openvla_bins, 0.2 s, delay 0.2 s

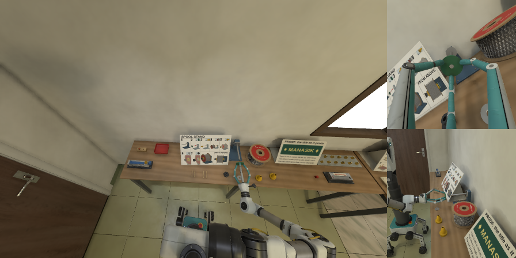R 380 294 1049, 5 -79 61, 34 58 73, 48, tips 0 -29 199, 26 16 199, -27 15 199. Base. Camera 1905, -1 -61 -79

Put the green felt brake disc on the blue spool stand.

129 121 133 128 128 128 48 128 128 128 128 128 128 128 128 128 128 128 128
